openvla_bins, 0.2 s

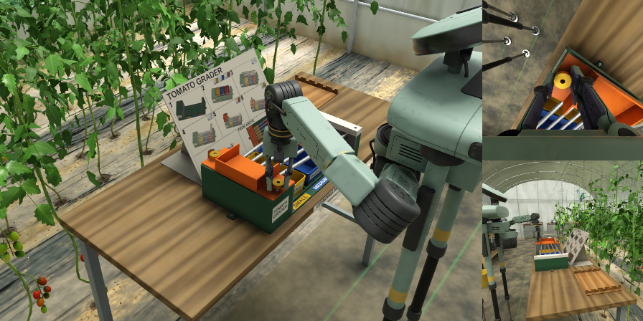R 96 52 1291, 0 81 59, -99 -8 10, 28. Base. Camera 957, 0 -81 -59

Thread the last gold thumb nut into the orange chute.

128 130 130 128 128 128 0 128 128 128
